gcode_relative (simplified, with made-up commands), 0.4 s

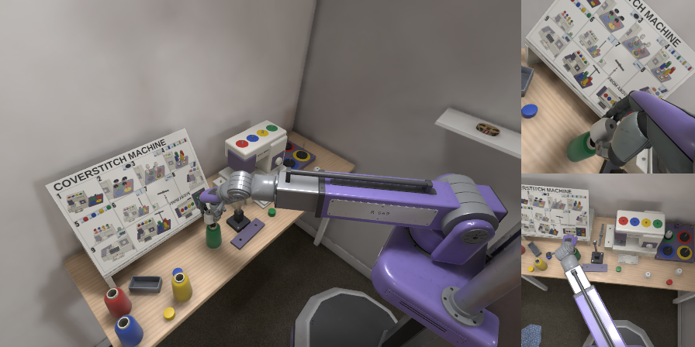R 657 295 180, 0 0 -100, 100 4 0, 30, tips 15 24 121, 24 70 123, 6 69 123, -8 28 66, -16 31 57. Base. Camera 203 705 921, 41 -63 -66, -79 -61 8

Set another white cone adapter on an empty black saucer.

G91 G1 X37.3 Y-70.7 Z50.7 A-0.4 B0.1 C-0.4 S15.0
